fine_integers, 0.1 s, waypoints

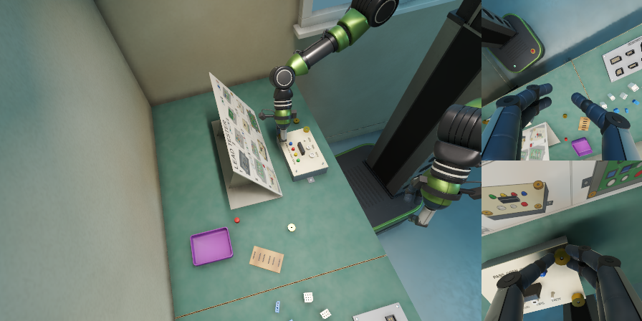R 494 -135 63, -1 -1 -100, -35 -93 1, 15, tips 0 -18 144, 12 14 146, -12 13 146. L 388 330 269, 0 0 -100, 65 76 0, 29, tips 0 23 145, 12 -22 147, -12 -23 147. Base. Camera 810 422 926, -13 -51 -85, -92 38 -9
49392,-13469,6325,30773,-5647,-199,1469,0,-1817,14449,1151,1397,14588,-1152,1327,14589,38828,32972,26851,10905,29437,64,2863,0,2331,14531,1151,-2233,14699,-1151,-2251,14679,0,0,0

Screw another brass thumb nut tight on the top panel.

49509,-13494,6356,28666,-12755,8,36,0,-363,13872,1152,404,14199,-1152,269,14187,38834,32965,26892,10980,29448,90,2805,0,2337,14527,1151,-2244,14694,-1152,-2216,14671,10,-19,-4
